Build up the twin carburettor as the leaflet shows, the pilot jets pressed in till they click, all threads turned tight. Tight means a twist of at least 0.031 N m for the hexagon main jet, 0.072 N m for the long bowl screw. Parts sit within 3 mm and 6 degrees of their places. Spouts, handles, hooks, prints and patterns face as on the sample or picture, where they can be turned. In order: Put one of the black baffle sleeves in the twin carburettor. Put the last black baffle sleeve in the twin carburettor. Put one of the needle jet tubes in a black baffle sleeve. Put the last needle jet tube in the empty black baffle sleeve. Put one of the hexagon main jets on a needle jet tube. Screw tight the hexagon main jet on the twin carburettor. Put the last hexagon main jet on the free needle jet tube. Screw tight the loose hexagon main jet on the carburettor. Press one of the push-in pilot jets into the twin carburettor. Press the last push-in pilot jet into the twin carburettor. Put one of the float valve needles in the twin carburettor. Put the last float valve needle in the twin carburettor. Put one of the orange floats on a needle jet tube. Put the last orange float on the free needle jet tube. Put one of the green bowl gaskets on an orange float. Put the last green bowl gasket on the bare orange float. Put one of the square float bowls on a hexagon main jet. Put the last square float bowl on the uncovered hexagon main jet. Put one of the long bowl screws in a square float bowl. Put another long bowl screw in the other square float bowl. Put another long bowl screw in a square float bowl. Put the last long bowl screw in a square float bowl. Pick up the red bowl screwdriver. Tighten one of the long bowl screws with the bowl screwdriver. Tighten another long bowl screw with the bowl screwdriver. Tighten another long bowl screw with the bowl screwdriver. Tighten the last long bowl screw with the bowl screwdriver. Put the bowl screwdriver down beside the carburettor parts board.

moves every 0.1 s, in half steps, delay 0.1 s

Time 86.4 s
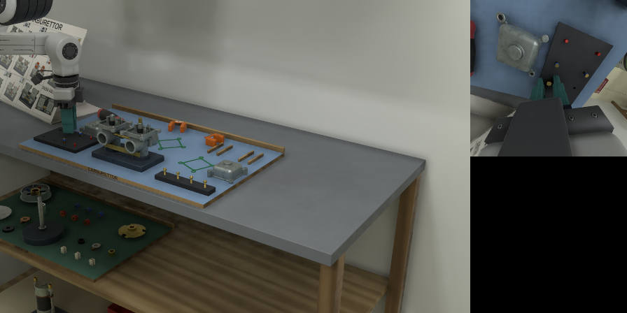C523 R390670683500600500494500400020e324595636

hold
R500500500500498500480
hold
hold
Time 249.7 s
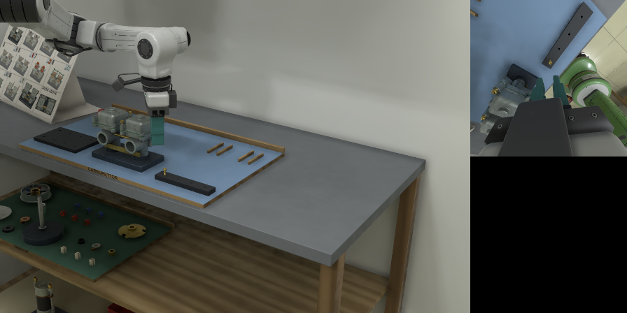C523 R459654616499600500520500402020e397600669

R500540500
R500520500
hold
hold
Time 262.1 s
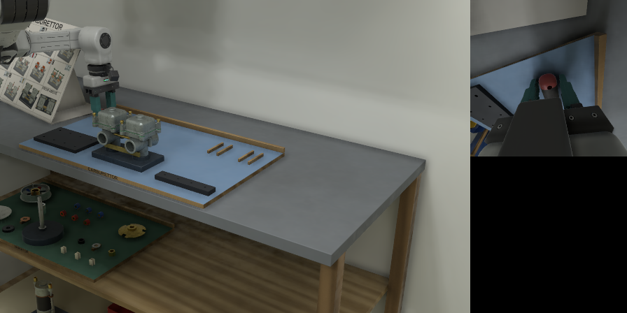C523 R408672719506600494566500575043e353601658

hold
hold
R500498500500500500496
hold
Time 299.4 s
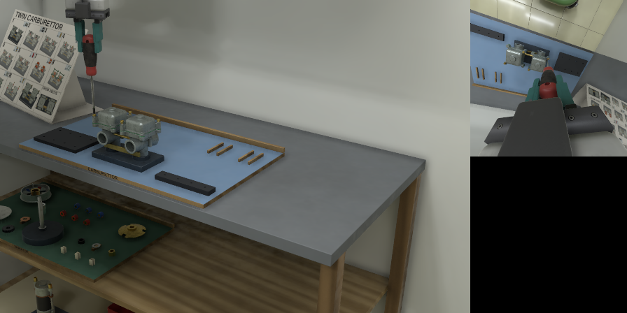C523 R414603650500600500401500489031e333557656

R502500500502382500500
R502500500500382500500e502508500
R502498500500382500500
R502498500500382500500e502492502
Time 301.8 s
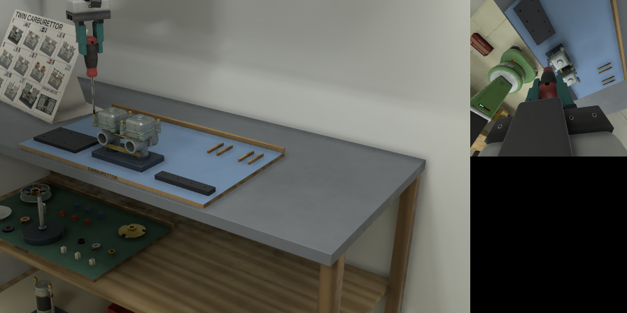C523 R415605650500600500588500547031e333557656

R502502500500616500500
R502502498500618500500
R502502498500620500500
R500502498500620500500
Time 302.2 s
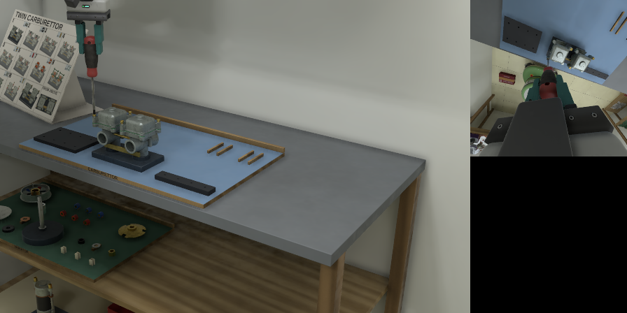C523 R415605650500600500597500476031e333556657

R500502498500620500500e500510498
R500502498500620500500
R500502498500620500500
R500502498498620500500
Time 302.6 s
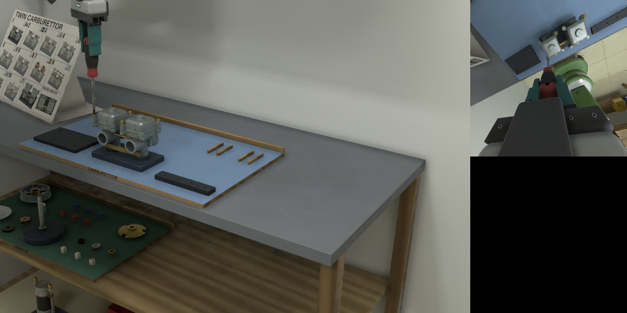C523 R415605650500600500545500411031e333556656

R500502498500620500500e498504500
R500502498500620500500
R500502500498620500500
R498502500498620500500e499508496
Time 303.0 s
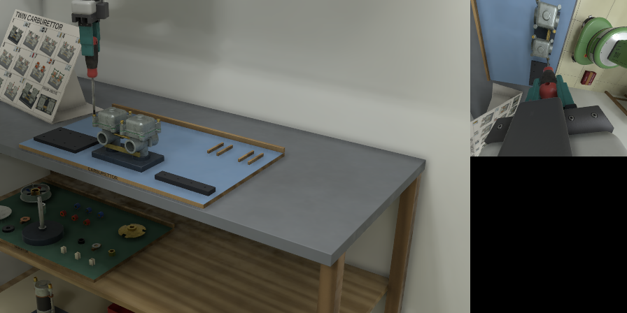C523 R415605650499600500461500408031e334556657

R498502498500618498500
R498502498500618498500
R500502500498620500500
R500502500498620500500e498504498
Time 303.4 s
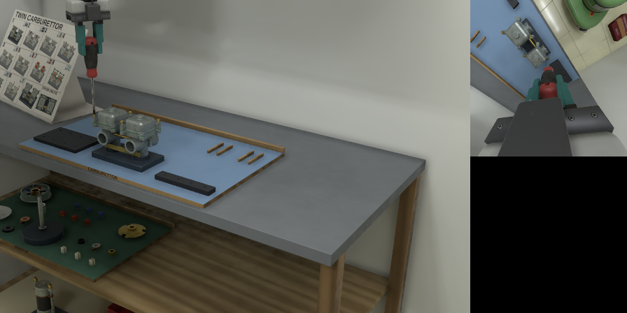C523 R414605650500600500405500469031e333556656

R500502500498618500500
R498502500498618500500
R500502500498620500500
R500500500498612500500e500514498
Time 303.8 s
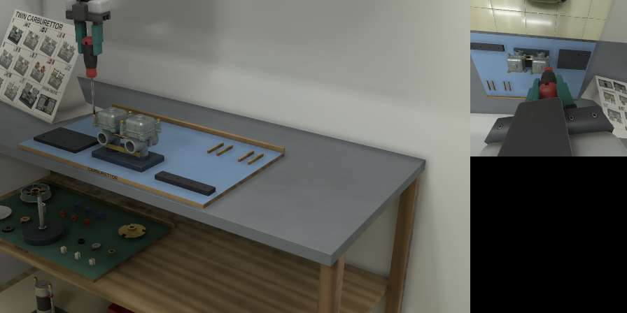C523 R414605650500600500420500560031e333556656

R500496500500572500500
R500490500500520500500
R500490498500456500500
R500496498500408500500e500496502
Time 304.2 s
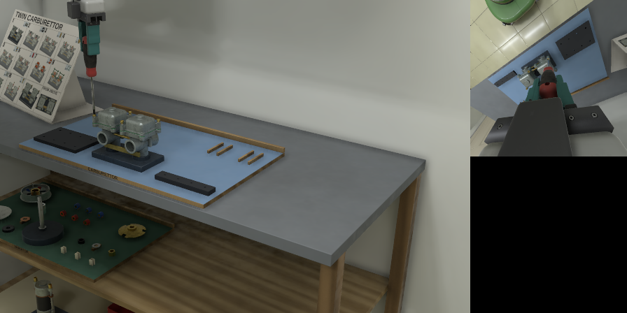C523 R414603650499600500432499574031e333557656

R500500498500388498500e498494498
R500498498500384500500
R500498498500382500500e502504500
R502500500500382500500
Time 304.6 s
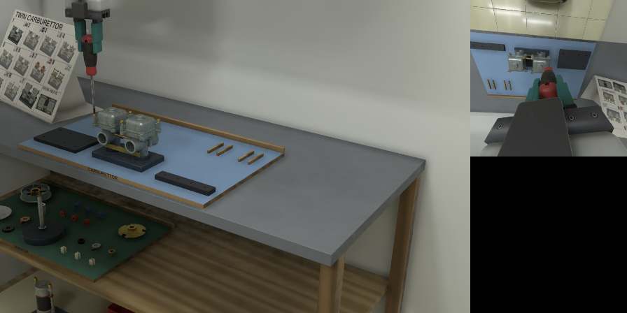C523 R414603650500600500401500510031e333557656

R502500500500382500500e500494502
R502498498500382500500
R502498498502384500500e503496503
R502498500500384500500
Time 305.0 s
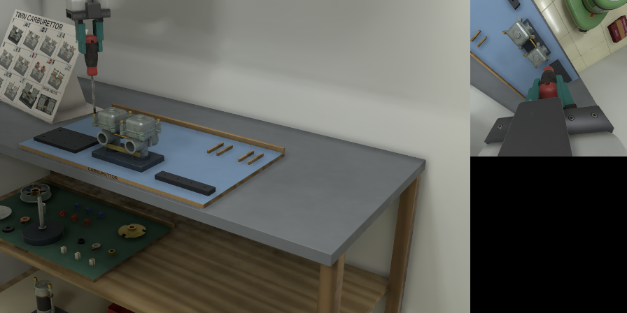C523 R415603650500600500427500431031e333557656

R502500500500382500500e504508501
R500500500500382500500e500492502
R500498500500382500500
R500498502500382500500e500496500
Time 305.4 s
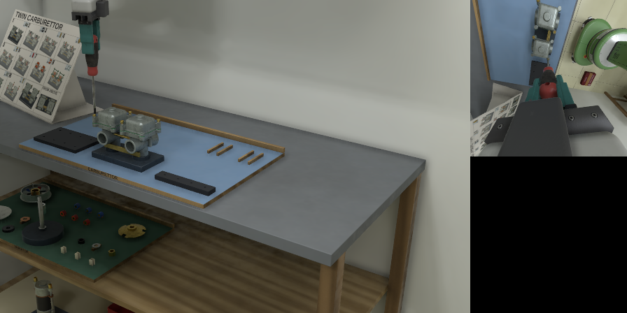C523 R415603650500600500515500401031e333557656

R500500502500382500500
R500500500500382500500
R500500500500382500500e498492502
R500498502500382500500
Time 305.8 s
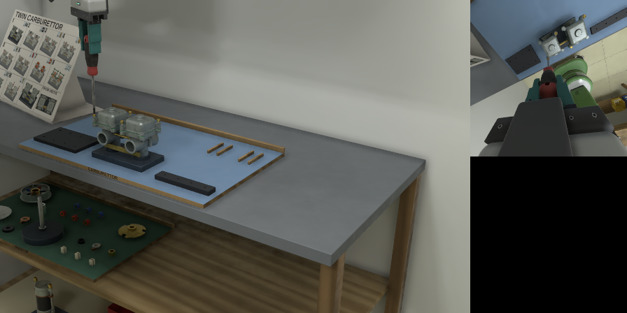C523 R415604650500600500578500438031e333557656

R500498502500382500500e500496500
R500498500500382500500
R498500500500382500500
R498500500500390500500e496490499
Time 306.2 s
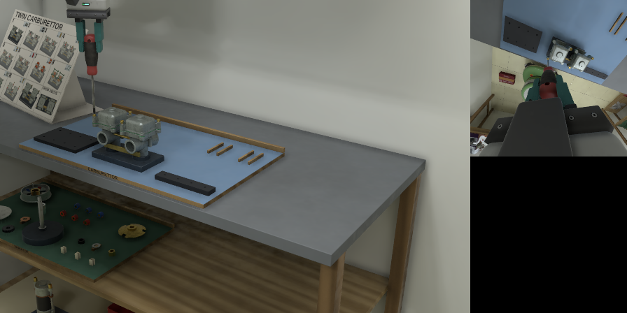C523 R415604650500600500596500529031e333558656

R500506500500430500500
R500510500
R500508500500496500500
hold
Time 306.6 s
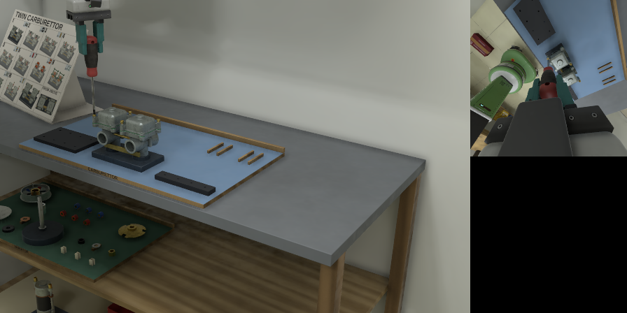C523 R415605650500600500582500557031e333557656

hold
R500502500500548500500
R500502500500596500500
R502502498500616500500
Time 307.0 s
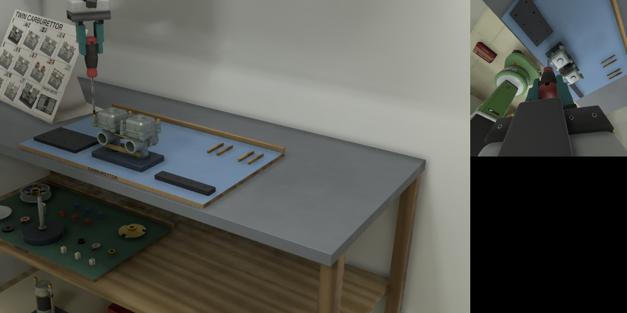C523 R415605650500600500598500518031e333556656

R502502498500618500500
R502502498500620500500
R500502498500620500500e502514498
R500502498500620500500
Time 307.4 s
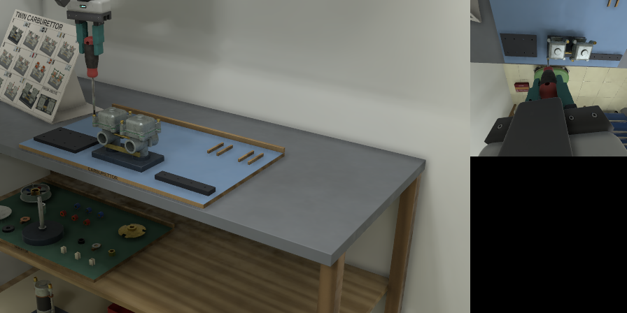C523 R415605650499600500578501438031e334556657

R500502498500620500500
R500502498500620500500
R500502498500620500500e498504500
R500502498498620500500
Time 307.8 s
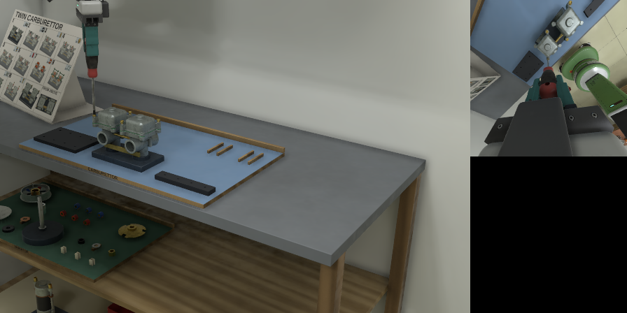C523 R415605650499600500504500400031e334556657

R500502500498620500500
R498502498498620498500
R498502498498614498500e495510493
R500502498500588498500
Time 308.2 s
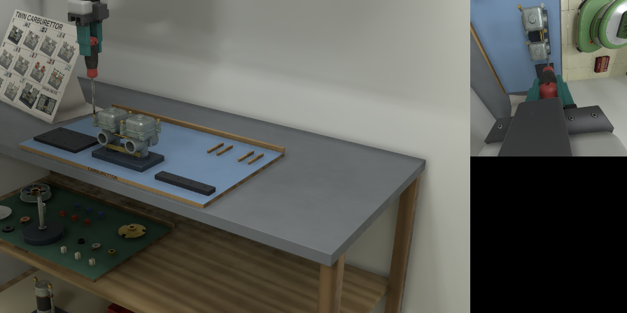C523 R414605650500600500436500424031e333557656

R500498500500478500500e502498500
hold
hold
hold
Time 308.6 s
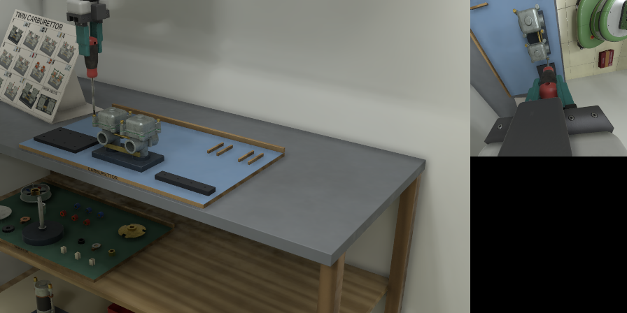C523 R415605650500600500443500418031e333556656

hold
R500502500500538500500
R500504500500568498500e497508495
R500504500500554498500
hold
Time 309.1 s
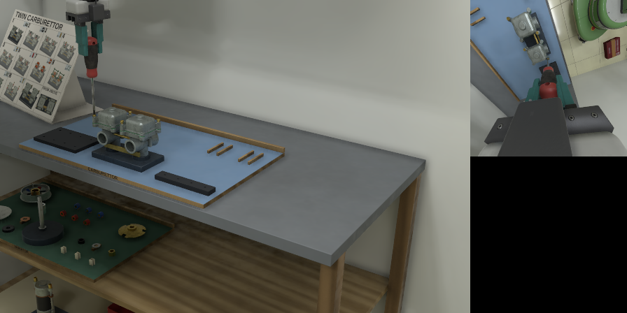C523 R414605650500600500422500437031e333557656

R500504498
hold
hold
R502500500498496500500
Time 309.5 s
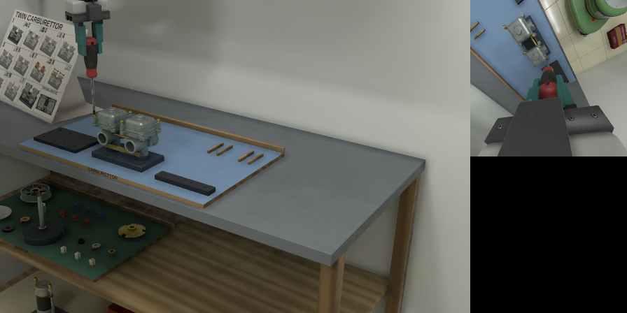C523 R414605650500600501420500440031e333557656

R502496500498492500500
R500492498
R500488498500496498500
R502486498500490500500
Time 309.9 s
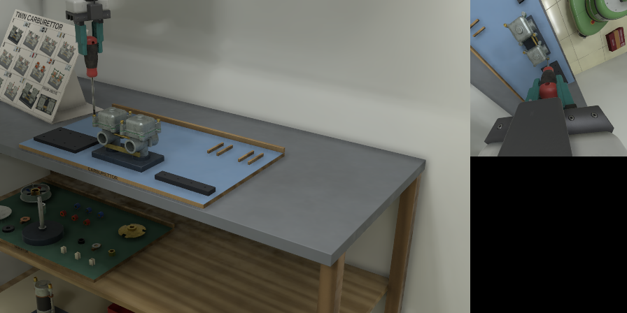C523 R414604650500600500422500437031e333557656

R505484497500476500500
R509484494500450500500
R517486489500426500500
R521488488500410500500
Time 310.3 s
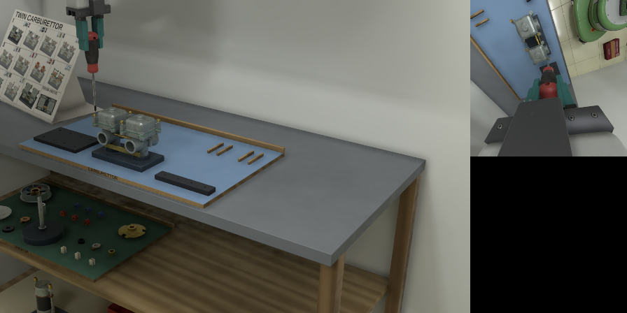C523 R416601649500600500441500419031e335556658

R521490486500402500500
R519492486500400500500
R519496486500400500500
R521496486500400500500e526496520
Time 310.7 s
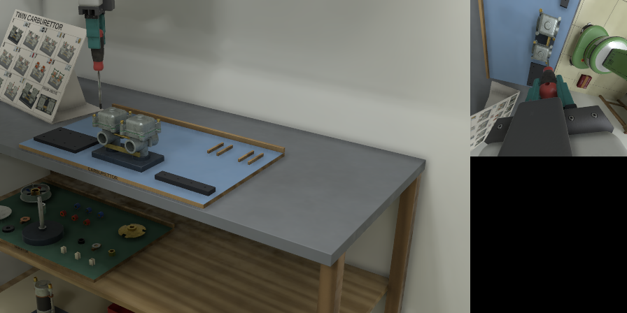C523 R421599646500600500516500401031e341556663

R521496486498400500500e527492518
R521496486498400500500
R521496488500400500500
R521496488500400500500
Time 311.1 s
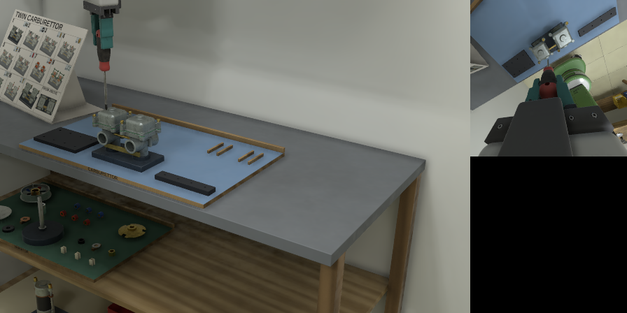C523 R425598643500600500578500437031e348555667

R521496486500400500500e535514516
R521496486500400500500
R521498486500400500500
R519500488500400500500
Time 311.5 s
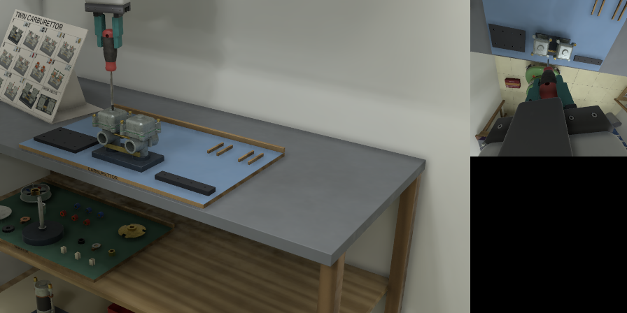C523 R429598640500600500600500496031e355557670

R519500488500402500500e526484514
R519504488500416500500e524476513
R514506491500432500500
R508508493500458498500
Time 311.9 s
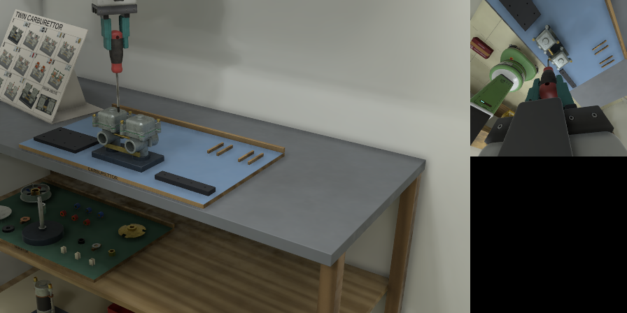C523 R434599638500600500579500561031e360554673

R503508497500480498500
hold
hold
R500500500
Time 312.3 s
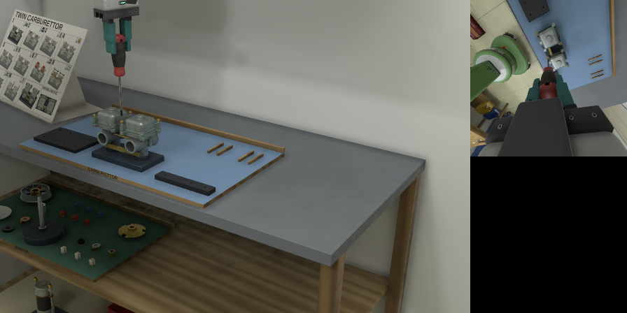C523 R434600638501600500573499568031e360555672

hold
hold
R500498500
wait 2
R500504500
R500510500
R500512500e496496499
R500510500e498488500
